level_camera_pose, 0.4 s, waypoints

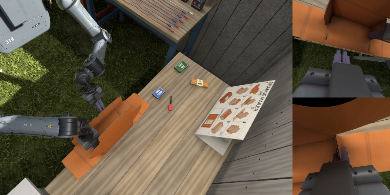R -151 1005 200, 30 92 -25, -66 1 -76, 7. L -148 963 402, 40 78 -48, -62 -15 -77, 7. Base. Camera 1025, 9 89 45, 99 -10 0
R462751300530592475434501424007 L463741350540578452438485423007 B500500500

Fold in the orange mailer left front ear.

R462754301531591473435500424000 L472747371539581455438487423008
